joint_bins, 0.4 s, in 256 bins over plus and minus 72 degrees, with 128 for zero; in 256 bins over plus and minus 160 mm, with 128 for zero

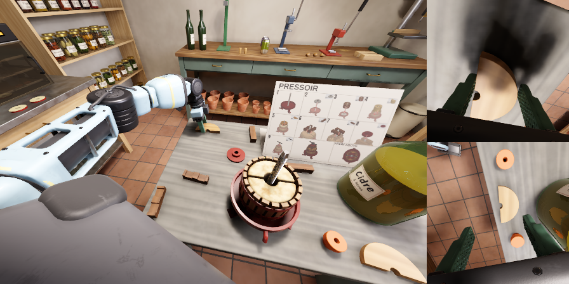R joints 144 63 -93 118 -74 99 -55, 440 -298 226, 0 0 -100, 93 36 0, 70. L joints 117 36 -94 44 102 -74 -59, 687 371 24, 8 -18 -98, 91 42 0, 59. Torso joints 309. Base. Head 30 45. Camera 215 41 482, 61 35 -71, 50 -87 0

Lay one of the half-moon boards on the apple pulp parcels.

128 128 128 128 128 128 128 161 142 134 126 145 129 118 140 114 128 128 128 128 128 128
